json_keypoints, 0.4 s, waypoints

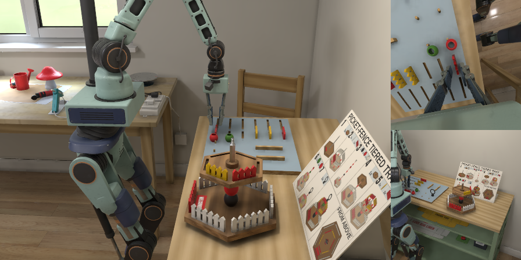R 386 140 80, 0 1 -100, -100 2 0, 24. Base. Camera 446 -1336 701, -9 91 -41, 100 9 -2
{"arm": {"points": [386.2, 139.2, 200.4, 408.5, 139.6, 80.4, 364.2, 140.4, 80.4]}, "base": [0.0, 0.0, 0.000]}

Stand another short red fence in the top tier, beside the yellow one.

{"arm": {"points": [386.2, 140.9, 162.7, 409.3, 141.3, 42.8, 365.0, 142.1, 42.5]}, "base": [-0.2, 0.1, -0.001]}
